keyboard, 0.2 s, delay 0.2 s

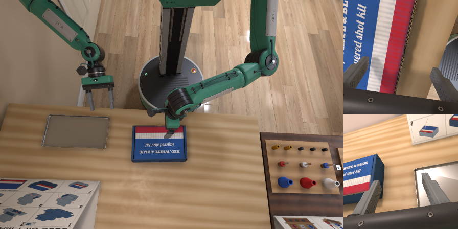R -222 767 298, 13 50 -86, -99 14 -7, 70. L 37 830 252, -18 98 -9, -6 8 99, 106. Base. Camera 1791, 7 94 33, 100 -7 0

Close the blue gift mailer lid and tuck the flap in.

L> d29 r31 w9 k2 q5 z4
